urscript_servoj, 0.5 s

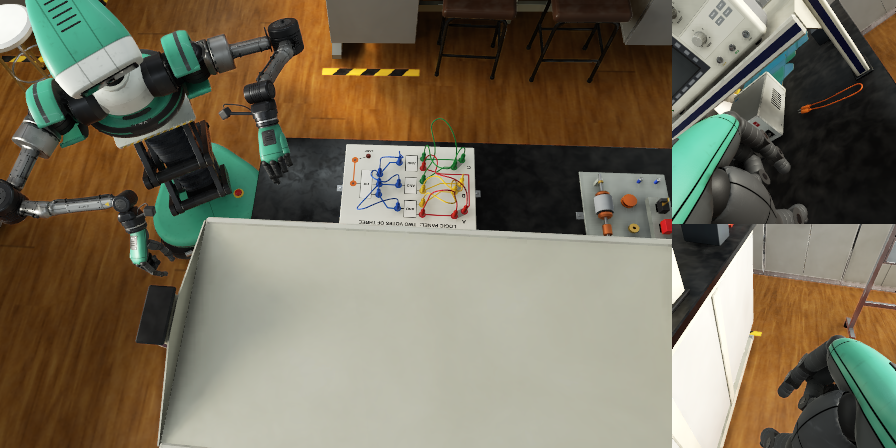R joints 103 42 -95 116 39 -80 130, 586 -73 84, 34 37 -86, 77 -64 3, 18, tips 15 23 124, 15 70 125, 6 44 74, -10 41 66, -21 39 60. L joints 101 85 -62 117 81 -65 20, 537 326 249, 25 0 -97, -94 23 -25, 18, tips 15 -23 124, 15 -70 126, 7 -44 74, -10 -40 66, -22 -39 59. Torso joints 163. Base. Camera 1229 316 1396, -39 8 -92, 38 92 -8
servoj([1.7955, 0.7338, -1.6525, 2.0241, 0.6889, -1.4038, 2.2674]) # right
rq_move(206) # right
set_thumb([0.015, 0.023, 0.124]) # right
set_index([0.015, 0.070, 0.125]) # right
set_middle([0.006, 0.044, 0.074]) # right
set_ring([-0.010, 0.041, 0.066]) # right
set_little([-0.021, 0.039, 0.060]) # right
servoj([1.7584, 1.4876, -1.0882, 2.0461, 1.4191, -1.1330, 0.3501]) # left
rq_move(206) # left
set_thumb([0.015, -0.023, 0.124]) # left
set_index([0.015, -0.070, 0.126]) # left
set_middle([0.007, -0.044, 0.074]) # left
set_ring([-0.010, -0.040, 0.066]) # left
set_little([-0.022, -0.039, 0.059]) # left
set_torso([0.163])
set_base([0.000, 0.000, 0.0000])

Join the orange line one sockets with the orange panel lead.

servoj([1.7959, 0.7343, -1.6524, 2.0262, 0.6886, -1.4051, 2.2684]) # right
rq_move(205) # right
set_thumb([0.015, 0.024, 0.124]) # right
set_middle([0.006, 0.044, 0.075]) # right
set_little([-0.021, 0.039, 0.059]) # right
servoj([1.7588, 1.4895, -1.0877, 2.0479, 1.4200, -1.1329, 0.3502]) # left
set_middle([0.006, -0.043, 0.074]) # left
set_little([-0.021, -0.040, 0.059]) # left
set_base([0.086, -0.049, 0.0258])
